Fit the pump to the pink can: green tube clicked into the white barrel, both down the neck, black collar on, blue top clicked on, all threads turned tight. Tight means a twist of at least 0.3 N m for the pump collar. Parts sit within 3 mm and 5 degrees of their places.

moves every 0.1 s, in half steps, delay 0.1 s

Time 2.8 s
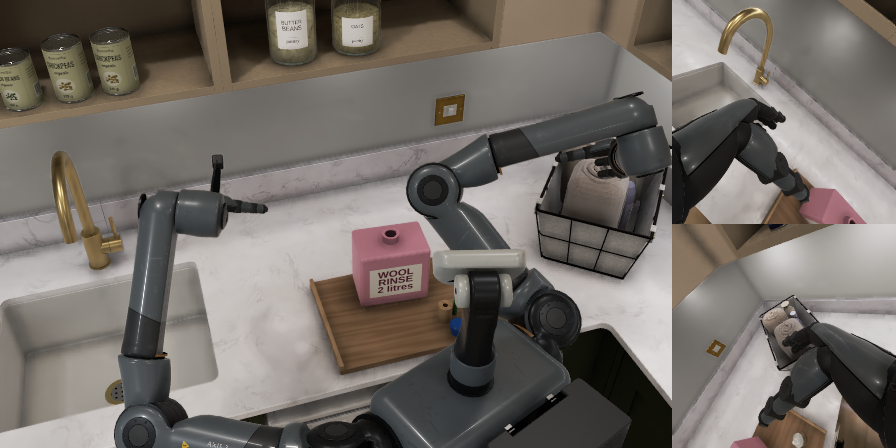C539 R612690534442554561581531549096t517487622i529606624m506607625r482607621e536680497 L444702514555555563584463459096t517513622i529394624m506393625r482393621e421727410

hold
R500496500 L500496500
R500486500e500486500 L500486500e500486500
R500472500e500472500 L500474500e500472500
R500462498e500462500 L502460498e500462500
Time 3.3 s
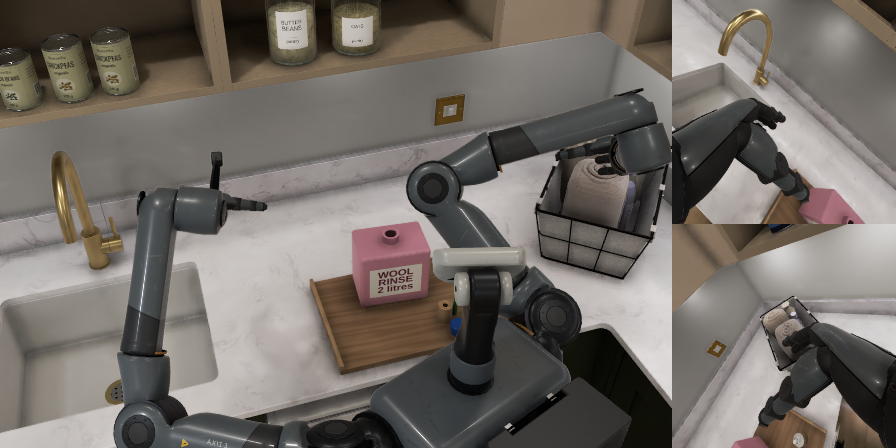C539 R612687534443554561582531549096t517487622i529606624m506607625r482607621e536679497 L444700514555555563584463459096t517513622i529394624m506393625r482393621e421725410

R502452498e502456498 L502452498e500454502
R502450500e502456498 L500450500e500454502
R500458500e500460500 L500456500e500458502
R500460500e500460500 L500460500e500460500
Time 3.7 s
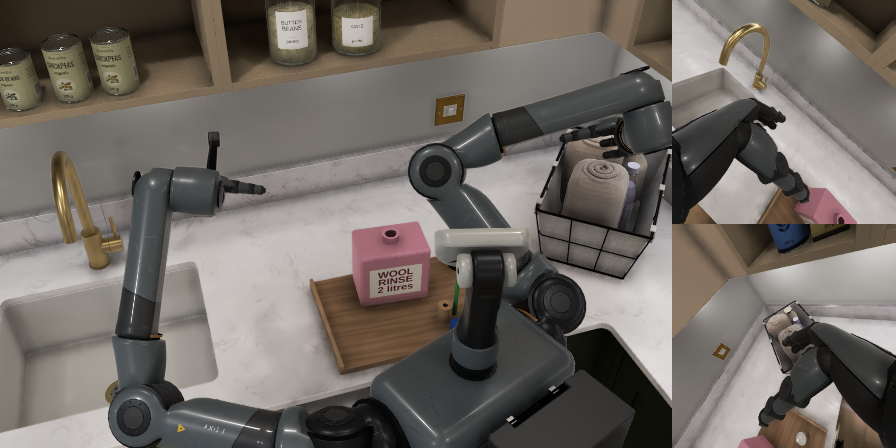C539 R613677534443554561582531549096t517487622i529606624m506607625r482607621e537670497 L444690514555555563584463459096t517513622i529394624m506393625r482393621e421716411

R500460500e500460500 L500460500e500460500
R500462500e500462500 L500462500e500462500
R500462500e500462500 L500462500e500462500
R500460500e500460500 L500460500e500462500
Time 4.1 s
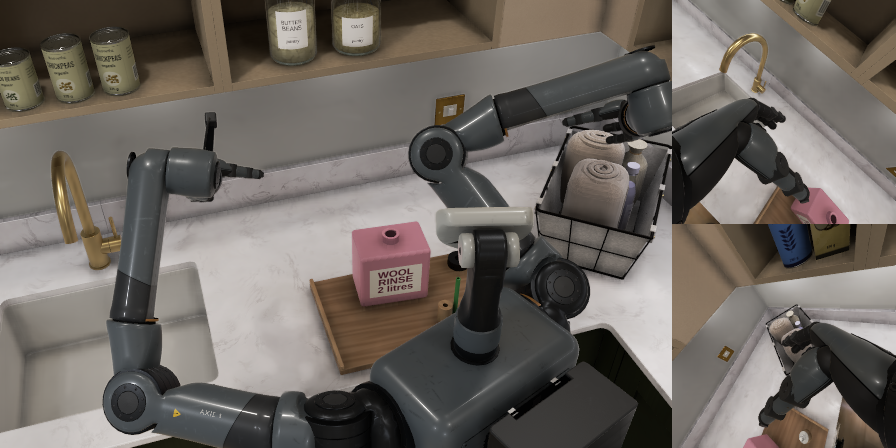C539 R612669534443554561582531549096t517487622i529606624m506607625r482607621e537661497 L444682514555555563584463459096t517513622i529394624m506393625r482393621e421708411

R500460500e500460500 L500460500e500460500
R500460500e500460500 L500462500e500460500
R500462500e500460500 L500462500e500460500
R500460498e500460500 L500460500e500460500
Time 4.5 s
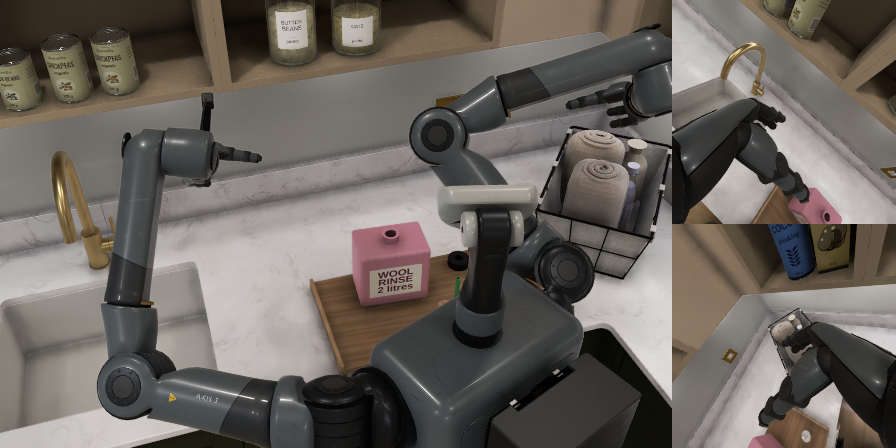C539 R612660534443554561582531549096t517487622i529606624m506607625r482607621e537653497 L444673514555555563584463459096t517513622i529394624m506393625r482393621e421699411

R500462498e500460502 L500460500e500462500
R500470500e498462502 L500470500e500466496
R500482500e498474502 L502482500e498478494
R500494500
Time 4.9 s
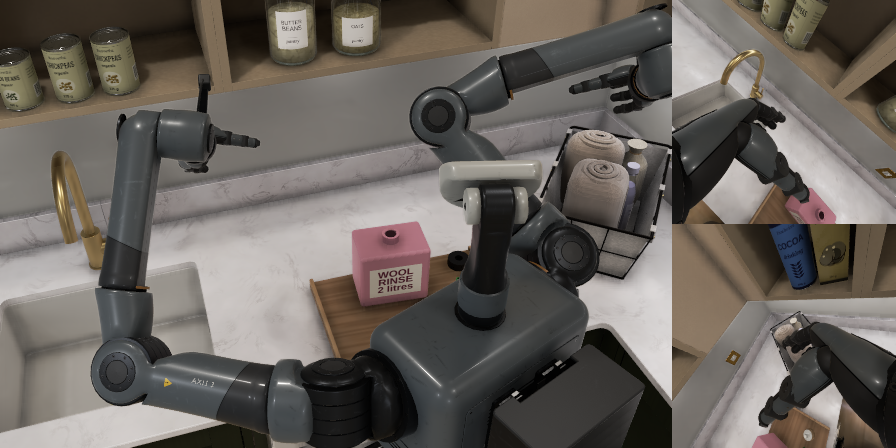C539 R612653534442554561581531549096t517487622i529606624m506607625r482607621e537644497 L444666514555555563584463459096t517513622i529394624m506393625r482393621e421691411

hold
L498500500
hold
hold
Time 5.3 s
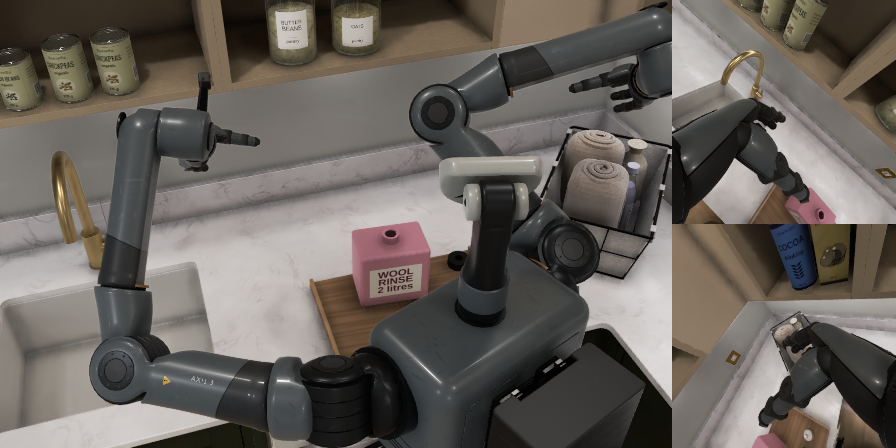C539 R612653534443554561581531549096t517487622i529606624m506607625r482607621e536643497 L444666514555555563584463459096t517513622i529394624m506393625r482393621e421690410

hold
Rr501494501
Rr503467498
Rr505439475
Rr504443454
Rr502467450
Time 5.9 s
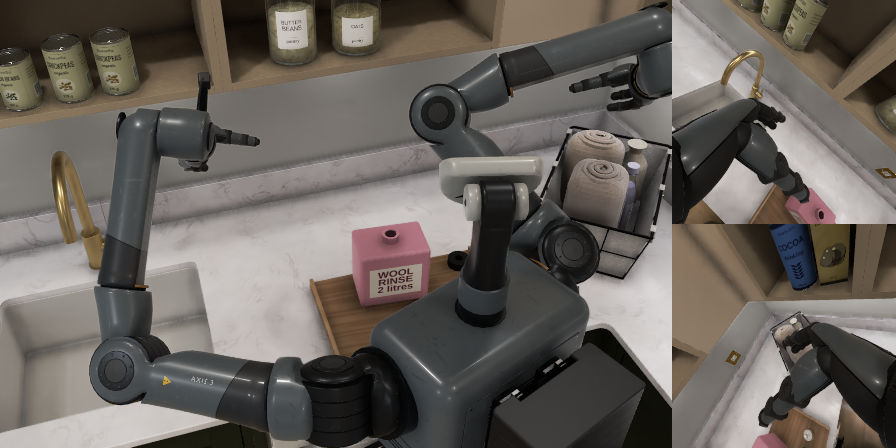C539 R612653534443554561581531549096t517487622i529606624m506607625r485573618e536643497 L444665514555555563584463459096t517513622i529394624m506393625r482393621e421690410

Rr500491471
Rr500498490
Rr500500495
R502498494498502500500t500505501i500496501m500495500 L502508502
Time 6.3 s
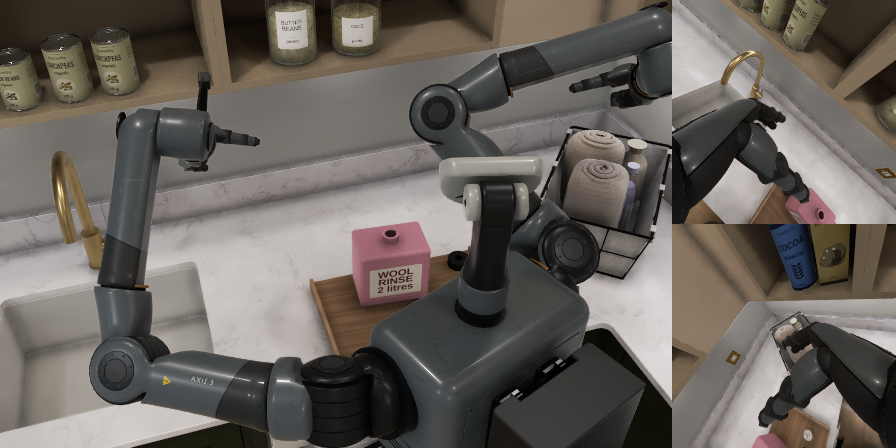C539 R612653534443554561581531549096t517487622i529606624m506607625r487540571e536643497 L444665514555555563584463459096t517513622i529394624m506393625r482393621e421690410

R508496478496508498500t500510502i499490501m500489500 L502524508500502498500
R512492458494516496500t500513502i499489501m500488500 L508538524508504494500
R511486436490526496500t500512501i499488500m500488500 L519540546526510486500
R507482416488540494500i499489500m500488500 L527522562548512475500
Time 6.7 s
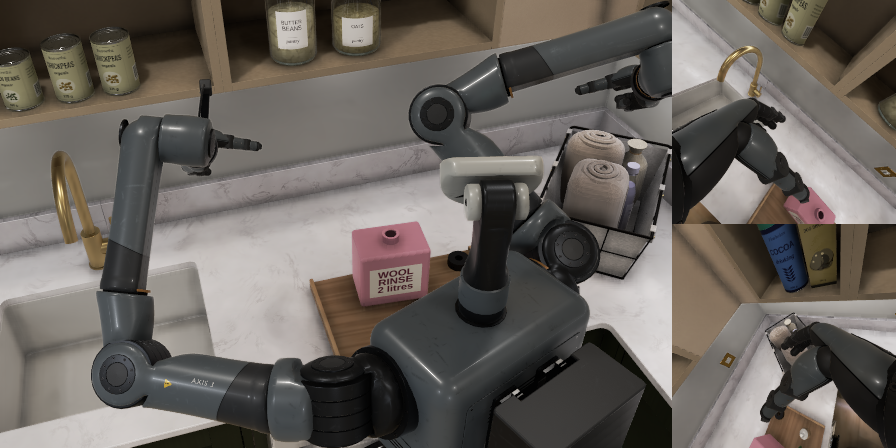C539 R614652529447557563585531543086t517495623i528597625m506598625r487540567e536644497 L445670517557553563582463457096t517513622i529394623m506393625r482393621e421693410

R499478400488556492500i499489500m500488500 L533486564572512461500
R485480400490570490500i500495500m500495500 L523452548585510447500e548636517
R469484412496580486500t500502498i500496500m500496500 L502432516587506433500
R451492437506582478500t500507499 L474432486577502421500
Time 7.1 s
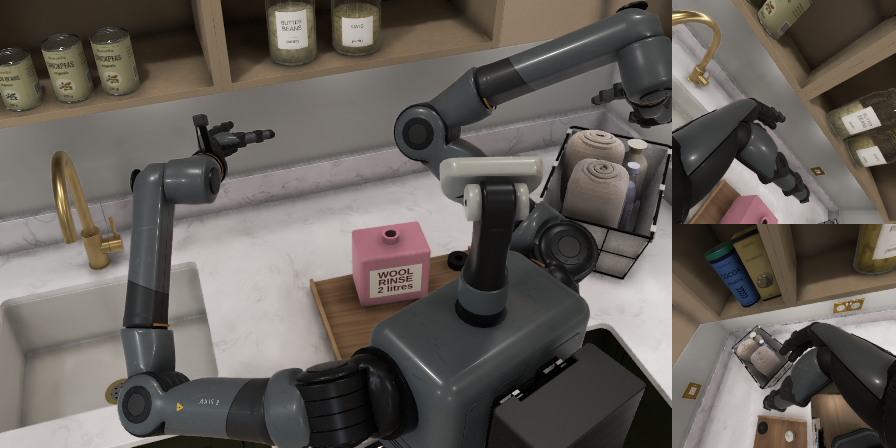C539 R615648509478564574596529504065t517503624i527584625m506585625r487540567e531654500 L452667529571504571568469433096t517513622i529394623m506393625r482393621e427716413

R436502467516576468500t500507500i500494499m500494499r500500499 L450444467565502415500
R426512493522564460500t500501500i500499500m500499500 L433462457551504411500
R420524513525544452500t500502500i500499500m500499500 L425480451539512410500e592578521
R416536527527524450500i500503501m500502501e570718483 L425494449535518412500
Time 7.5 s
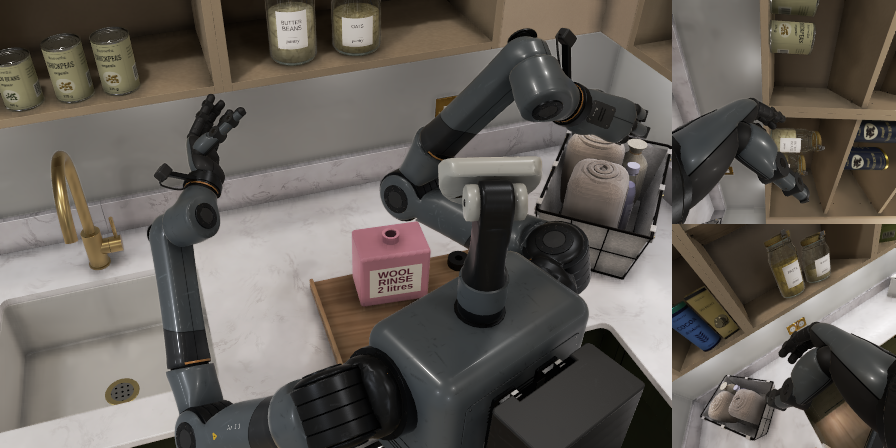C539 R604647500534554577588511453055t517509624i527580624m506581624r487540566e528694507 L442653523552434554548470418096t517513622i529394623m506393625r482393621e443739416

R414548537525504450500m500501500r500500501e594700461 L419504445535524410500e582550517
R412558545519486448500i500501500m500501500e611676443 L411512441535528406500e560536503
R413564547513470452500 L401526441535528404500e562530507
R412566545506460458500 L397538445535528404500e566526513
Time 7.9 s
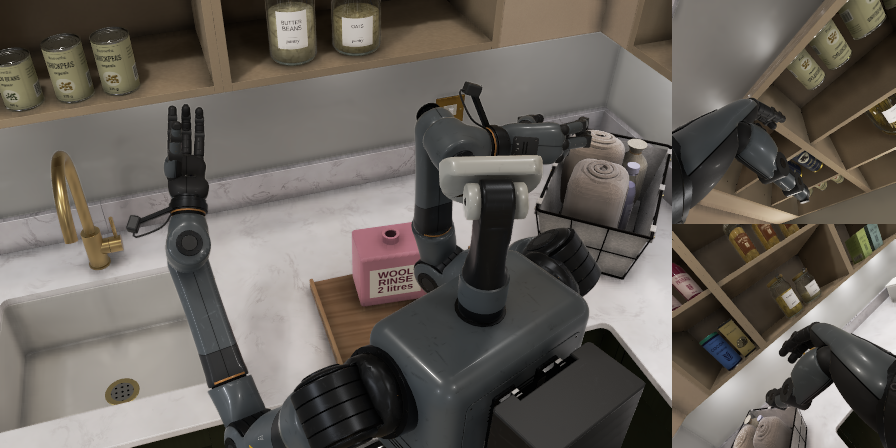C539 R586656508554520581584487447056t517510624i527583625m506583625r487540567e547737500 L423652511502404528513472405096t517513622i529394623m506393625r482393621e460750418

R414566545500456462500 L401554455533528406500e554520507
R416568545496454466500 L408572465529528408500
R416570543492452468500 L418590479523530408500
R416568539488450468500 L432600491521534408500
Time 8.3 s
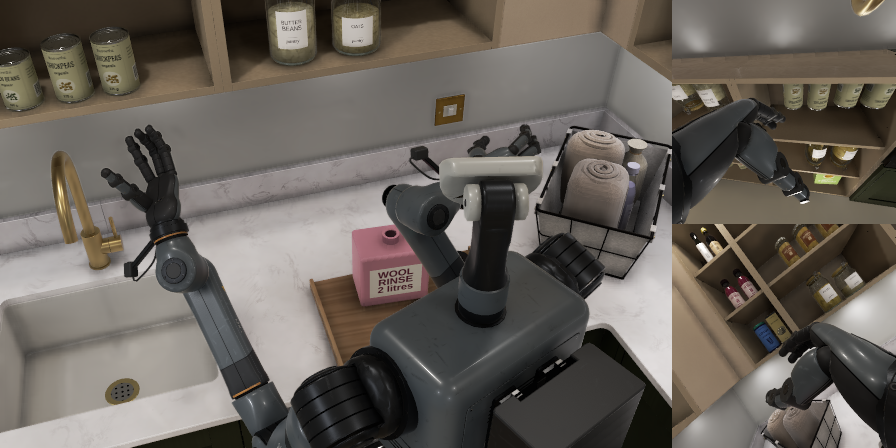C539 R566669519531505595589462473056t517510624i527583625m506583625r487540567e570756486 L400664500442420513481498402096t517513622i529394623m506393625r482393621e470754418

R414568537486450468500e575526435 L446610497519536406500
R414568539484448468500e567520435 L458616502519536402500
R416566539482448470500e563510455 L482616508515536402500
R416566541482446470500 L504614518513540400500
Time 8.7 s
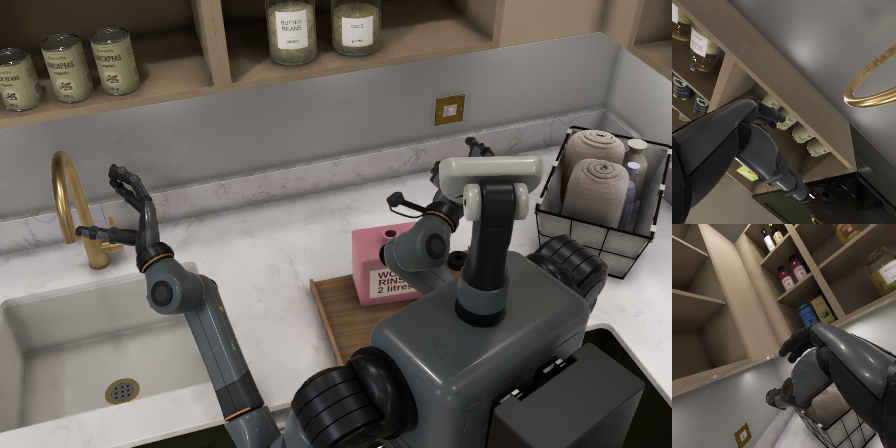C539 R547684527497511599580441509056t517510624i527583625m506583625r487540567e587762473 L386689500407473525467532411096t517513622i529394623m506393625r482393621e466757407

R416566543480446468500 L532608522509542400500
R414566541476444468500 L554602521503544400500
R414566539474442468500 L576586511497544402500
R414566535472438466500e534486524 L592570499493544404500
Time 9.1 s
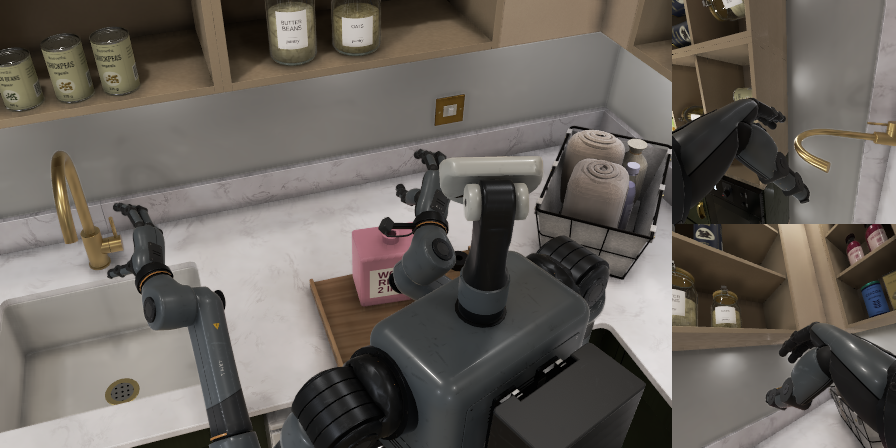C539 R527699536464530588553429546056t517510624i527583625m506583625r487540567e598761470 L392715505423537552477560424096t517513622i529394623m506393625r482393621e458755394

R418566531468434464500e528482542 L606552483487546408500
R422564525464432464500e521476560 L610536467483546416500
R430558511460432464500e505474564 L605518447479546424500
R440550497458434462500 L595506429477544432500
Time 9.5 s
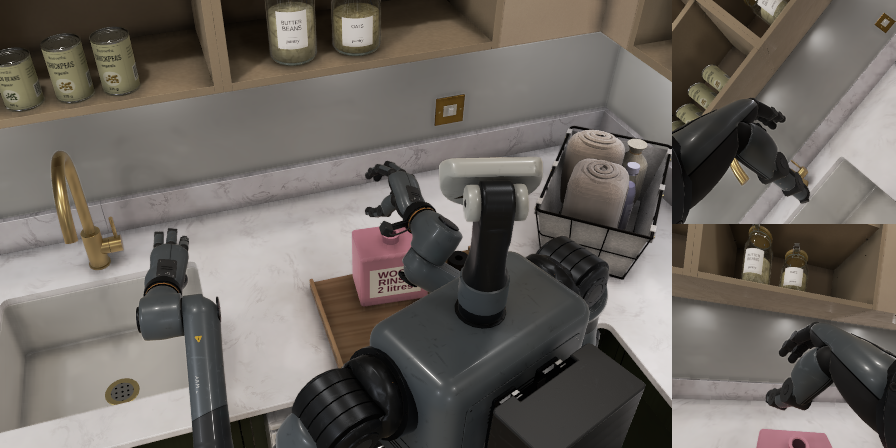C539 R508715541441560554506436577056t517510624i527583625m506583625r487540567e604758478 L415729502482576563495563423096t517513622i529394623m506393625r482393621e450749380

R454542479458434460500 L579498409477542442500
R470534464458434458500 L563496399475540452500e501486456
R487522454460438458500 L529508408474528474500
R501510452466444462500 L497524426472514494500
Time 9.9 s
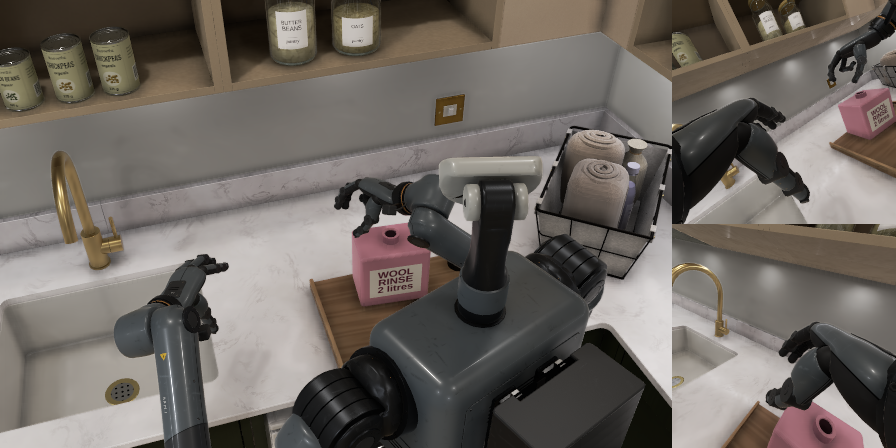C539 R498726536450586503452469582056t517510624i527583625m506583625r487540567e603749494 L436731483534582546495550413096t517513622i529394623m506393625r482393621e449744369

R510502460474456472500 L481528446476508506500
R510498470482470482500 L484522464482504508500
R506496484490482490500 L490512482490502506500
hold
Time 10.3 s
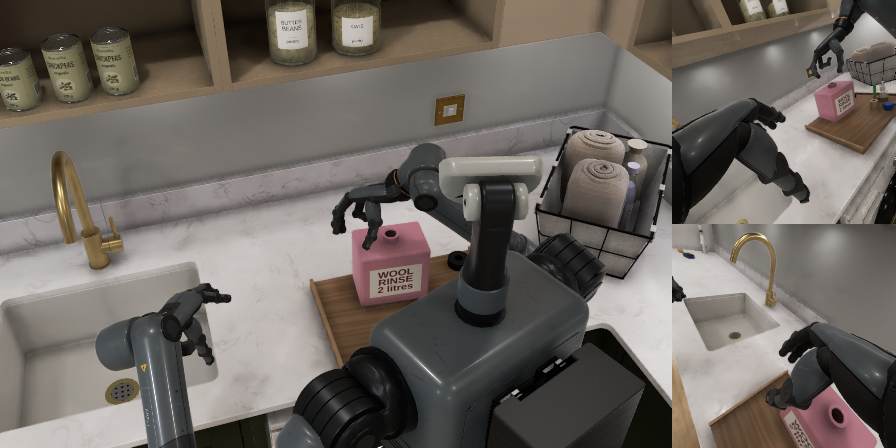C539 R500728526473592472424498565056t517510624i527583625m506583625r487540567e600743504 L435736470537588528489534407096t517513622i529394623m506393625r482393621e447740362

hold
hold
hold
B500500494
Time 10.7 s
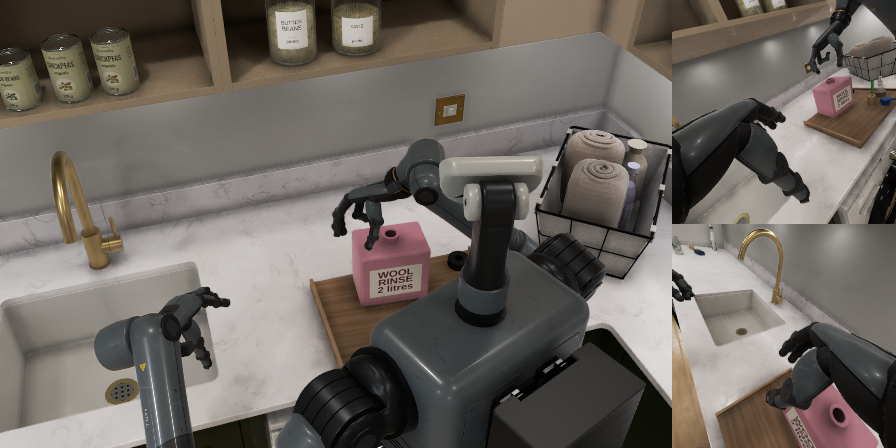C539 R501728525476592470422500563056t517510624i527583625m506583625r487540567e600742505 L434737470536589526488532406096t517513622i529394623m506393625r482393621e447740362

B500500482
R502500500 B500500466
L504500504 B500500452
R506500504 B500500442
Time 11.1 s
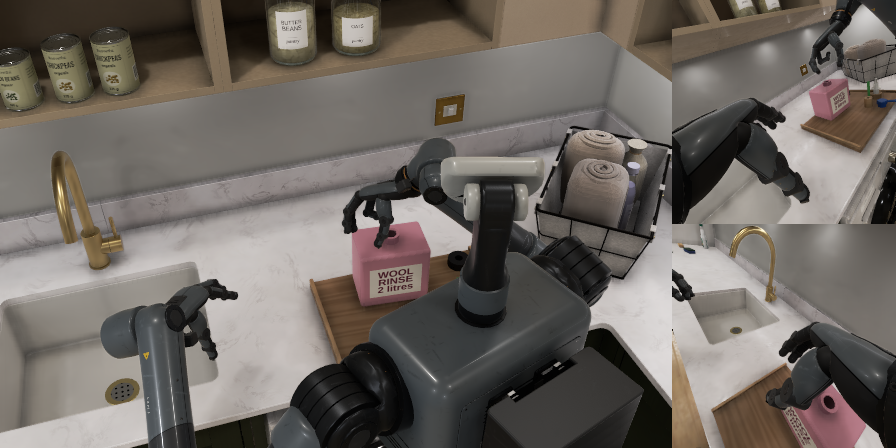C539 R508728528474592472426500568056t517510624i527583625m506583625r487540567e604742502 L438737477538589524482533407096t517513622i529394623m506393625r482393621e445740367

B500500434
B500500429
B500500425
R501500498 B500500424
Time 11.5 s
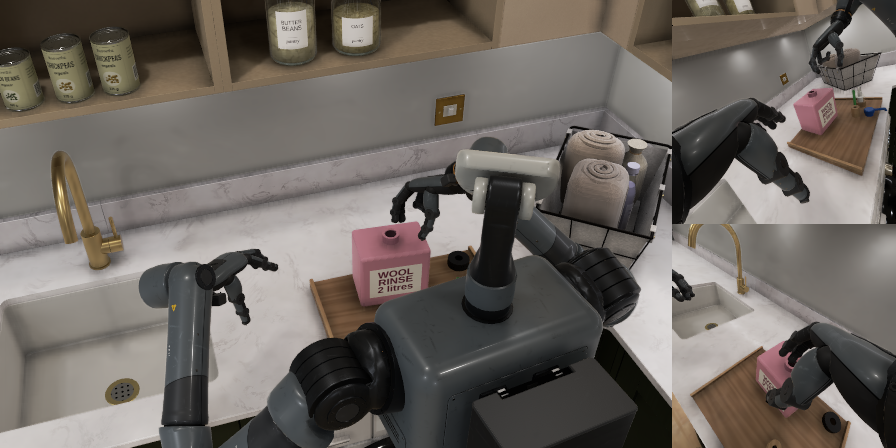C539 R534728534469592477441500581056t517510624i527583625m506583625r487540567e621742490 L455737498542589516464533413096t517513622i529394623m506393625r482393621e439740388

B500500426
L503498501 B500500431
R500500500 B500500439
L499500498 B500500449
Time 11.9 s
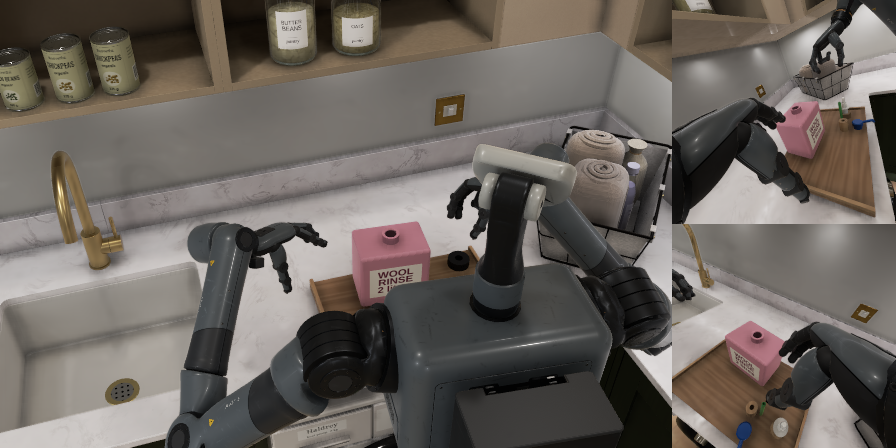C539 R564728534464592485462500593056t517510624i527583625m506583625r487540567e640742468 L479737518544589506444532424096t517513622i529394623m506393625r482393621e438740418

B500500461
L496500498 B500500475
R496498501 B500500489
L496500498
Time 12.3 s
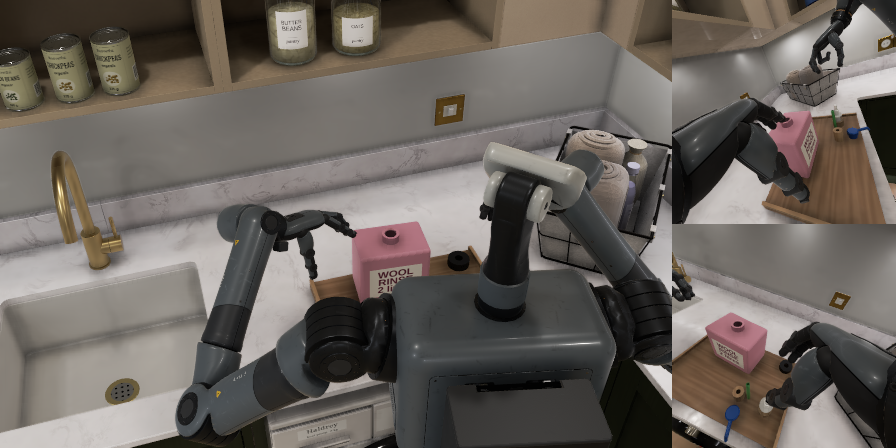C539 R575728532463592488470500595056t517510624i527583625m506583625r487540567e645742461 L488737523545589502438532429096t517513622i529394623m506393625r482393621e439740426

R496500501
hold
hold
hold
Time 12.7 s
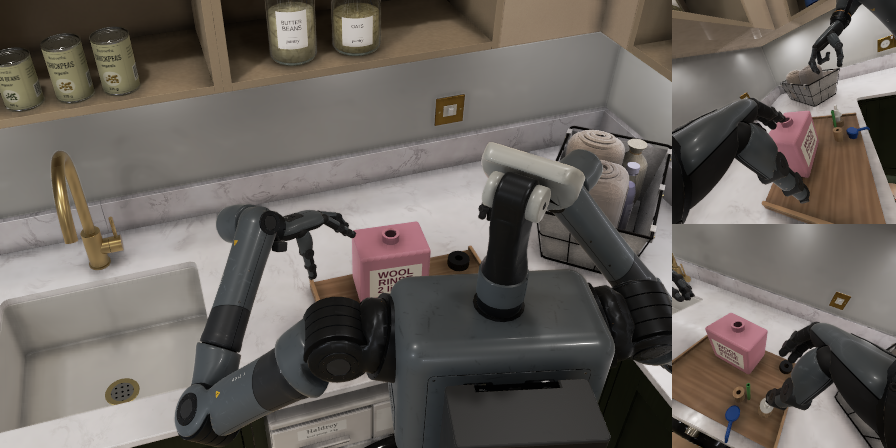C539 R574728533463592488470500595056t517510624i527583625m506583625r487540567e645742461 L488737523545589502438533428096t517513622i529394623m506393625r482393621e439740426

hold
E513502
E539505
E573510
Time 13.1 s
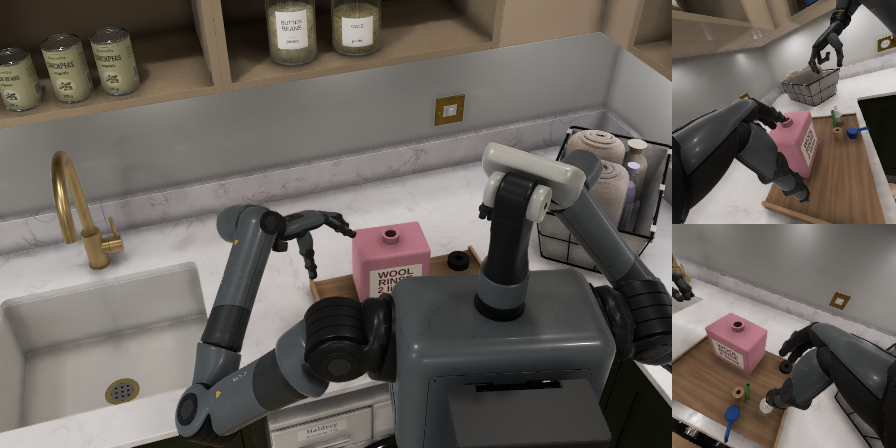C539 R574728533463592488470500595056t517510624i527583625m506583625r487540567e645742461 L488737523545589502438533428096t517513622i529394623m506393625r482393621e439740426

E605514
E626517
E633519
E625518
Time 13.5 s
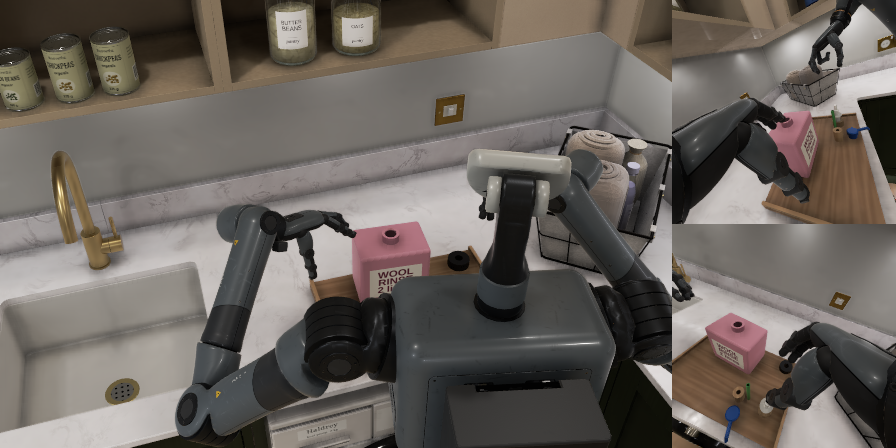C539 R574728533463592488470500595056t517510624i527583625m506583625r487540567e645742461 L488737523545589502438533428096t517513622i529394623m506393625r482393621e439740426

E602514
E567509
hold
hold
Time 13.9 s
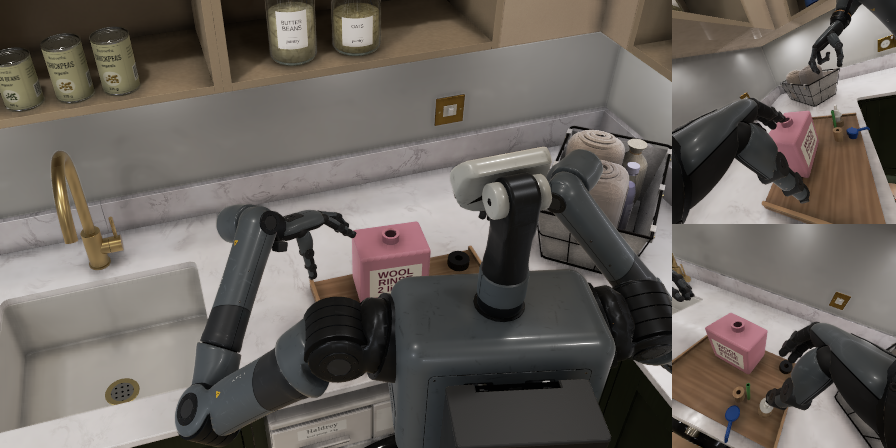C539 R574728533463592488470500595056t517510624i527583625m506583625r487540567e645742461 L488737523545589502438533428096t517513622i529394623m506393625r482393621e439740426

hold
hold
hold
hold
R500514500
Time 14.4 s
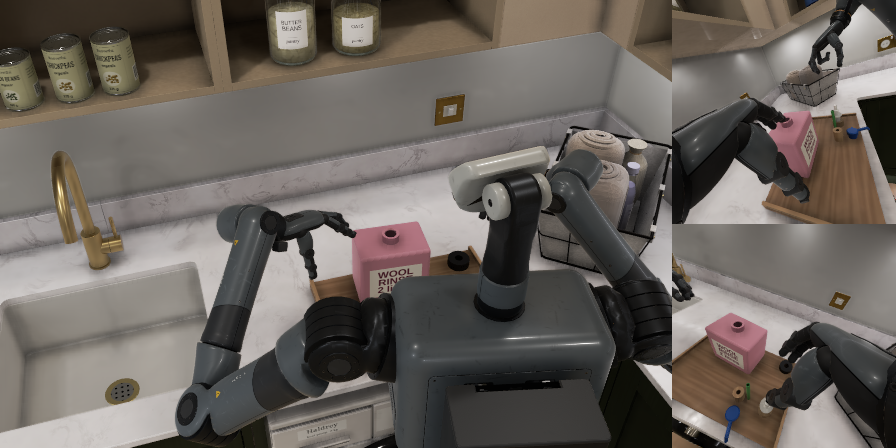C539 R574728533463592488470500595056t517510624i527583625m506583625r487540567e645742461 L488737523545589502438533428096t517513622i529394623m506393625r482393621e439740426

R499530497
R499550497498498499500
R499566497
R499582497498498499500
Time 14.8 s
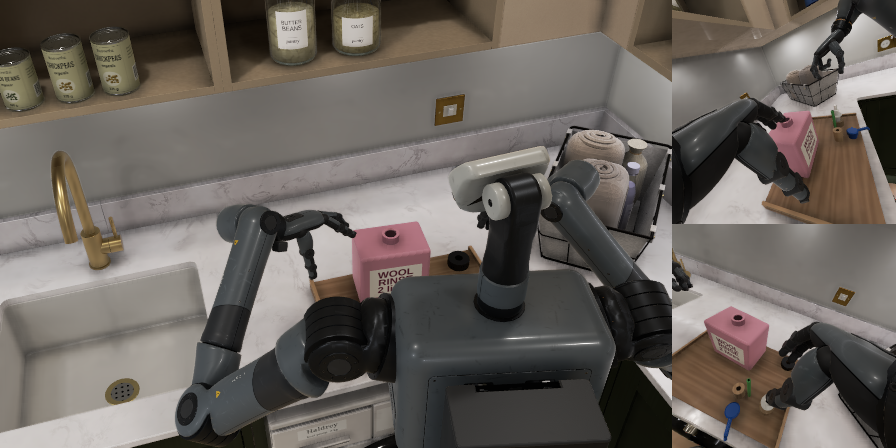C539 R574736532464592487469501595056t517510624i527583625m506583625r487540567e645744458 L488737523545589502438533428096t517513622i529394623m506393625r482393621e439740426

R497590497496496499500
R499586497
R501572498
R499552497
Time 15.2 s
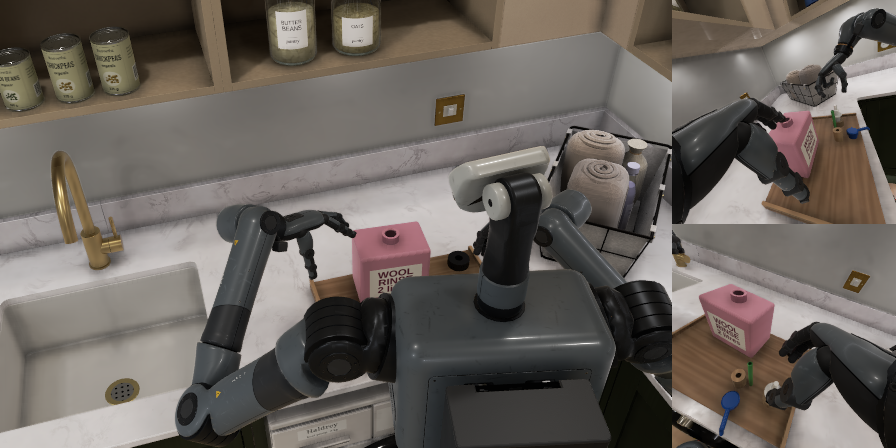C539 R573754532464592485467503594056t517510624i527583625m506583625r487540567e645748449 L488737523545589502438533428096t517513622i529394623m506393625r482393621e439740426

R500534500500500500500
R500516500
hold
hold
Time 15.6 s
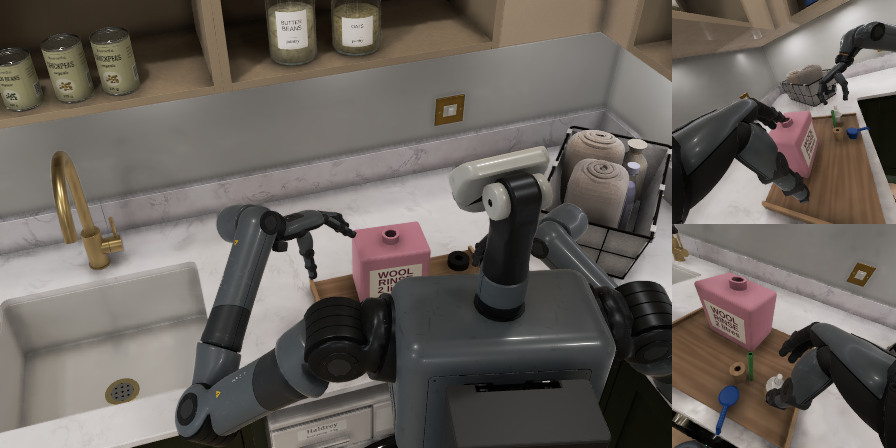C539 R573761532464592485467503594056t517510624i527583625m506583625r487540567e645749445 L488737523545589502438533428096t517513622i529394623m506393625r482393621e439740426

hold
R497512501t500506500i499495500m500494500
R492528504t500511500i499489500m500489500
R492544506500498500500t500512500i499488500m500488500
R492550504503498499500t500511500i499488500m500488500
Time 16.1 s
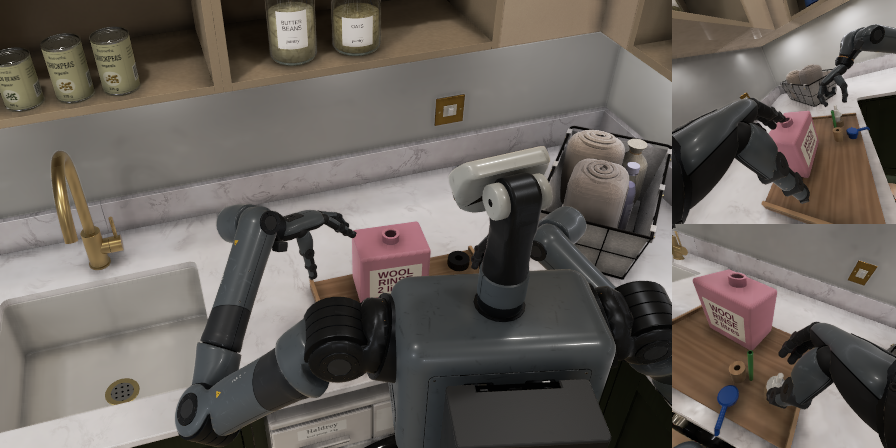C539 R573763532465592485467503594047t517515624i526578625m506578625r487540567e644750445 L488737523545589502438533428096t517513622i529394623m506393625r482393621e439740426

R497544501t500510500i499487500m500488500
R498532499t500510500i499487500m500488500
R500516500t500510500i499494500m500494500
Rt500509500i500495500m500494500
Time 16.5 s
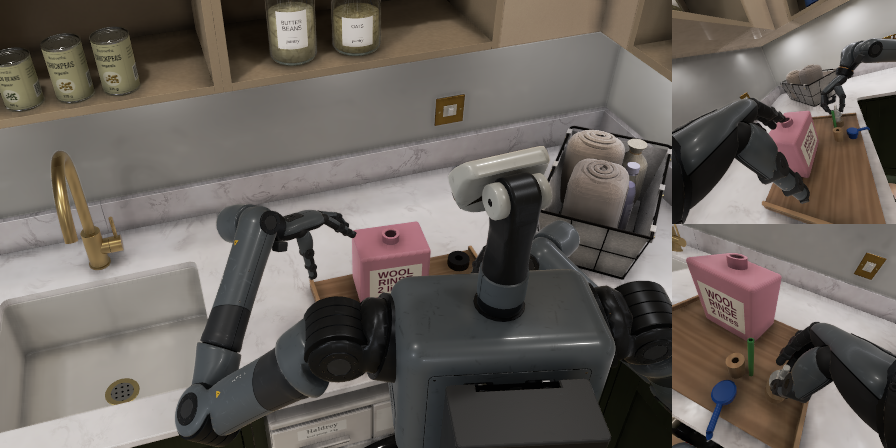C539 R572773533465593485466502594019t517527624i525563625m506563625r487540567e643751442 L488737523545589502438533428096t517513622i529394623m506393625r482393621e439740426

Rt501509497i499493498m500494498r500500499
Rt502521491i499486495m500487494r500500497
Rt503527487i499485493m500483491
Rt502523490i499490495m500485492r500500497
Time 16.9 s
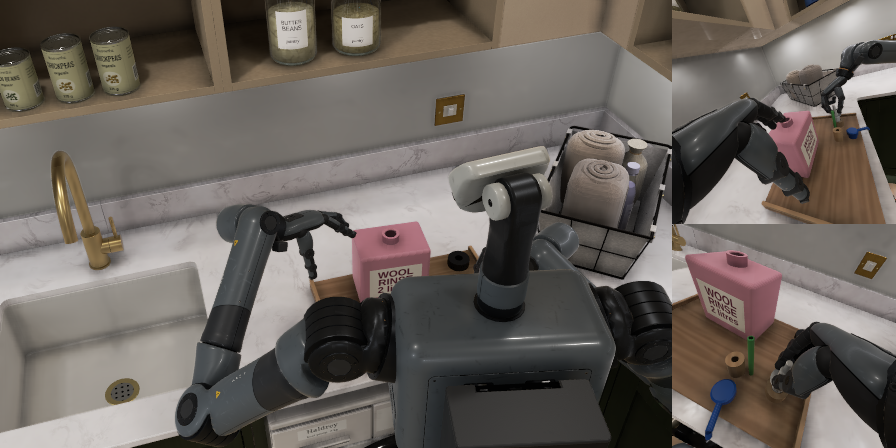C539 R572773533465593485466502594008t518533623i524555624m506560625r487540566e643751442 L488737523545589502438533428096t517513622i529394623m506393625r482393621e439740426

R501500498t501517494i499493498m500486494r500500497
Rt501516495i500495499m500487495r500500497
Rt501516495r500500497
Rt501515495r500500497
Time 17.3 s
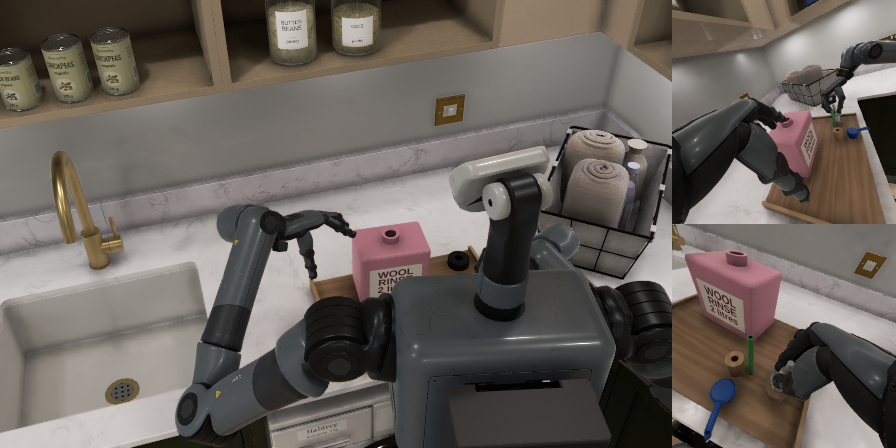C539 R572773533465593486466502594007t518534623i524554624m506560625r487541562e643751442 L488737523545589502438533428096t517513622i529394623m506393625r482393621e439740426

R500492500t500513496i500497499m500489496
R500480500t500512496m500491496r500501497
R500460500500498500500t500511496i500498499m500490495
R498442499500494500500t500510497m500490496r500501498
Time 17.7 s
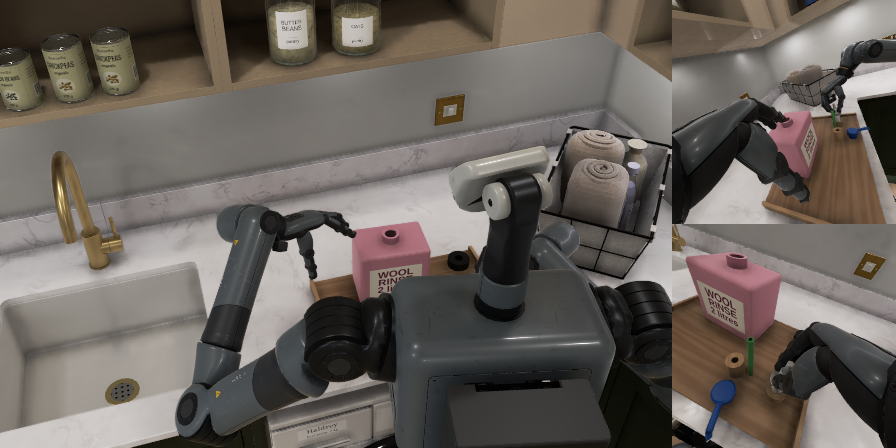C539 R572771533465593485466502594007t517533623i524554624m506560625r487541559e643751443 L488737523545589502438533428096t517513622i529394623m506393625r482393621e439740426

R498424499500488500500r500501499
R497410501500480500500t500512497m500490496r500501499
R487408502499474502500t500514496i500497499m500489495r500501499
R465416497499472502500
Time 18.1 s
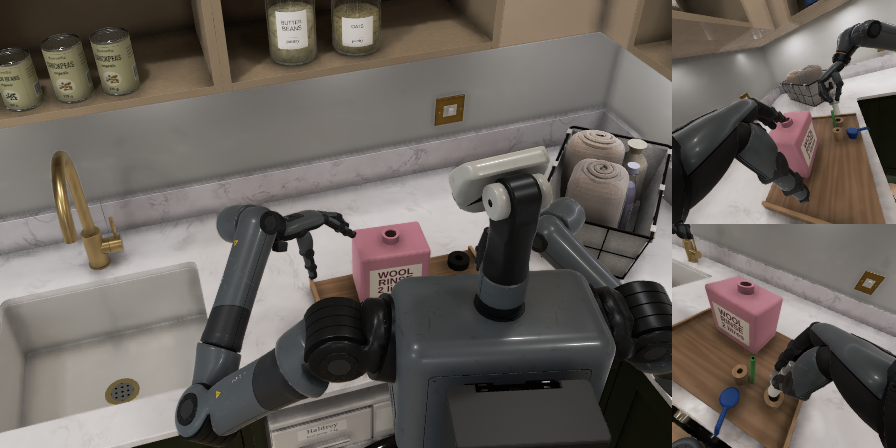C539 R571756533467593483458502591007t517533623i524554624m506560625r487542557e645747450 L488737523545589502438533428096t517513622i529394623m506393625r482393621e439740426

R447436493500474500500t500512496
R437456492500478500500t500511496i500498499
R444476492500486500500t500511497m500490495
R462490494500492500500
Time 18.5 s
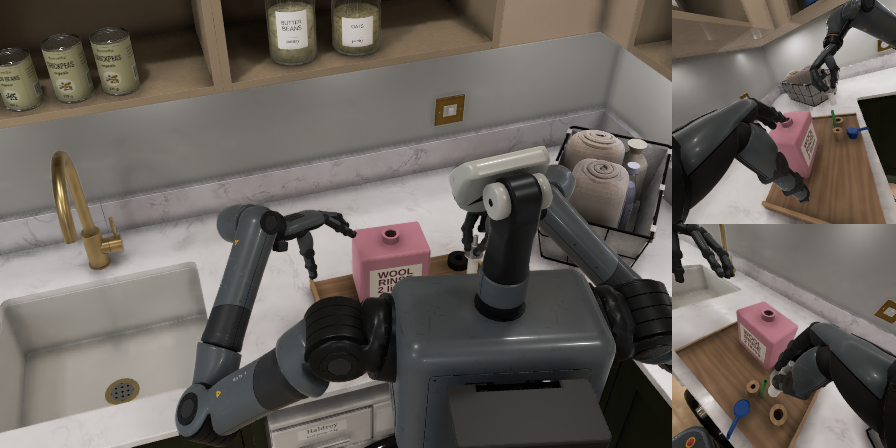C539 R562742531470593477442502581007t517533623i524554624m506560625r486543556e642742464 L488737523545589502438533428096t517513622i529394623m506393625r482393621e439740426

R482498496
R494500498
hold
hold
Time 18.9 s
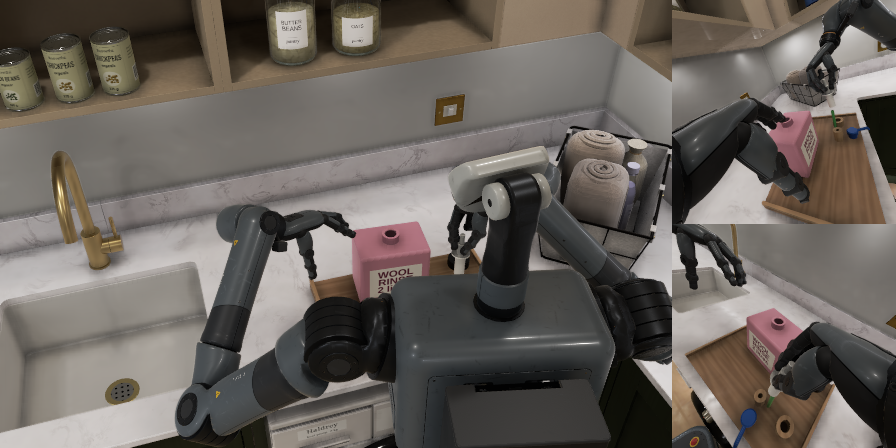C539 R556741530472593476439502579007t517533623i524554623m506560625r486543556e640742467 L488737523545589502438533428096t517513622i529394623m506393625r482393621e439740426

hold
R499506496506500500500
R501512492515500499500
R501516492518500497500
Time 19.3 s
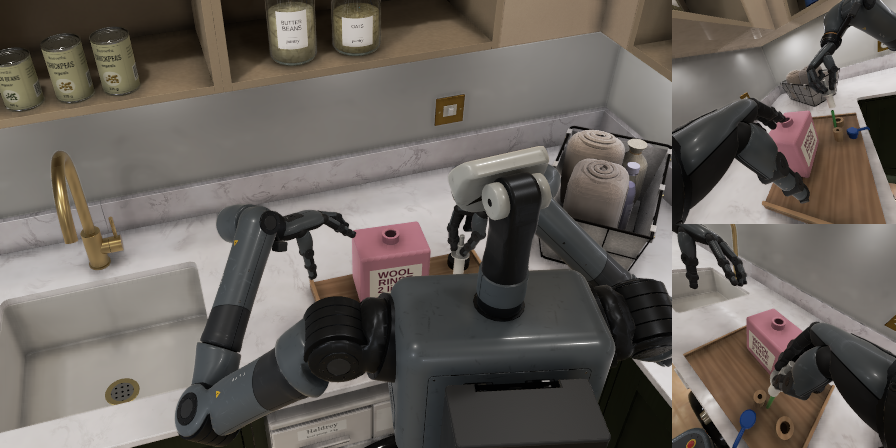C539 R556742530472593479439500579007t517533623i524554623m506560625r486543556e640742466 L488737523545589502438533428096t517513622i529394623m506393625r482393621e439740426

R500516494514500496500
R499516496507500498500
R500518500
R500520500e496510486
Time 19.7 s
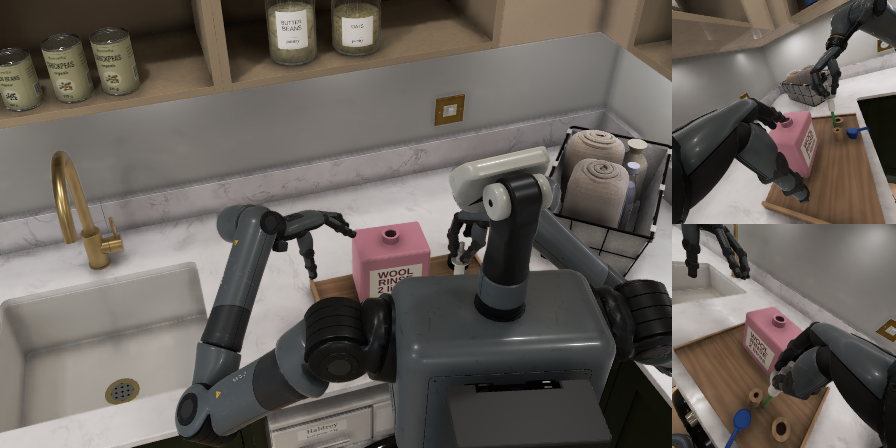C539 R556745529473595487439494579007t517533623i524554623m506560625r486543556e642744462 L488737523545589502438533428096t517513622i529394623m506393625r482393621e439740426

R500524500
R501528498i500499500m500489495
R501528498
R500532500t499512496i500498500m500489495
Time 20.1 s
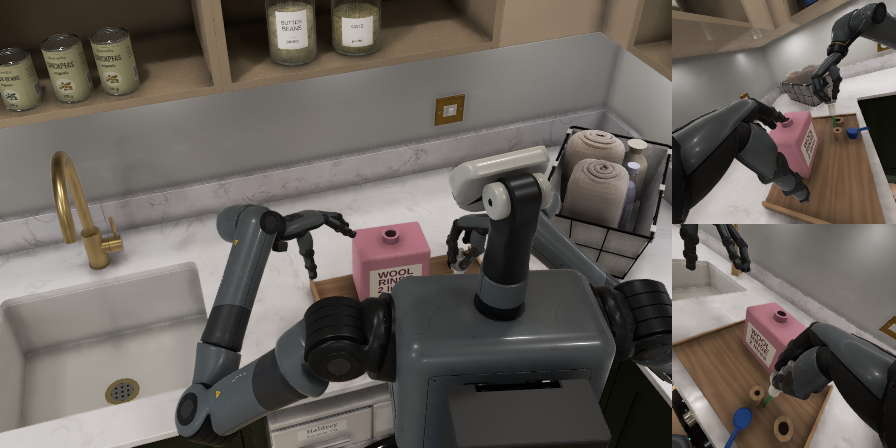C539 R556749529473595487439493579007t518533623i524554624m506559624r486543556e641746459 L488737523545589502438533429096t517513622i529394623m506393625r482393621e439740426

R502540501t499515495i500497499m500489495
R502540501t501519493i499493497m500490497
R502536501t501521492i499491496m500488497
R502524501t502524491i499490496m500487496
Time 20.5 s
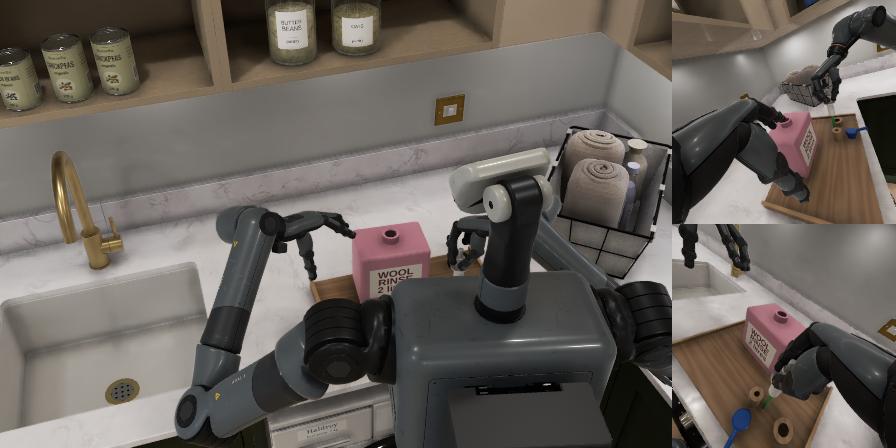C539 R556750529472595489439491579005t518534623i524552623m506559622r486543556e641746458 L488737522545589502438533429096t517513622i529394623m506393625r482393621e439740426

R502506501t502526489i499490495m500486495
R502478501
R500448500t501524490i499491496m500486495
R500426500t501519493i499493498m500486495
